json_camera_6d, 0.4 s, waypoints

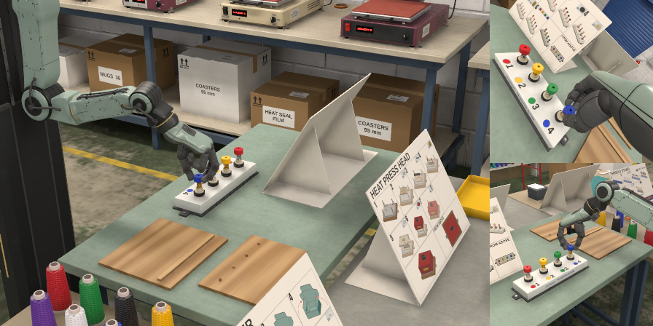R -130 33 1980, 1 90 44, 99 4 -11, 19, tips 20 38 149, 31 76 150, 8 76 149, -14 50 68. Base. Camera 988, -2 -90 -43
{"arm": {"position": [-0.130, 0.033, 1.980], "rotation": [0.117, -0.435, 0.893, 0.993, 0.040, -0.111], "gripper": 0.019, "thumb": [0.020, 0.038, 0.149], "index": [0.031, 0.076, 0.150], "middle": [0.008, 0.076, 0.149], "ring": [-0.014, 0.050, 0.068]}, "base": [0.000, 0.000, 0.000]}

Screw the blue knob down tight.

{"arm": {"position": [-0.130, 0.031, 1.980], "rotation": [0.333, -0.416, 0.846, 0.943, 0.128, -0.308], "gripper": 0.005, "thumb": [0.020, 0.049, 0.145], "index": [0.030, 0.070, 0.148], "middle": [0.007, 0.071, 0.147], "ring": [-0.014, 0.051, 0.067]}, "base": [0.000, 0.000, 0.000]}
